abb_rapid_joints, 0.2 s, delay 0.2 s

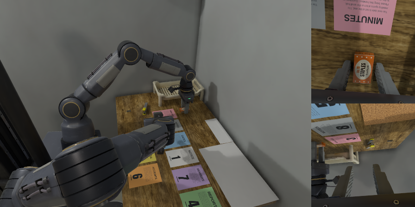R joints 5 45 37 103 29 31 -97, 419 131 1057, -9 87 -48, -100 -10 0, 33. L joints 6 49 -16 63 -9 64 -2, 589 366 934, 0 0 -100, -18 98 0, 42. Torso joints 546. Base. Camera 406 -495 1572, 2 82 -57, 100 -4 -3
T_ROB_R: MoveAbsJ [4.8,45.2,37.4,102.8,28.7,31.0,-97.4], vmax, fine, tool0;
T_ROB_R: g_MoveTo 33.0;
T_ROB_L: MoveAbsJ [6.2,48.7,-15.5,63.1,-8.7,63.6,-2.3], vmax, fine, tool0;
T_ROB_L: g_MoveTo 42.2;
Set_torso [545.7];
Set_base [0.0,0.0,0.0];

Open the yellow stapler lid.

T_ROB_R: MoveAbsJ [4.8,45.1,37.3,102.8,28.6,31.0,-97.3], vmax, fine, tool0;
T_ROB_L: MoveAbsJ [4.9,45.5,-15.7,62.2,-8.9,67.9,-2.3], vmax, fine, tool0;
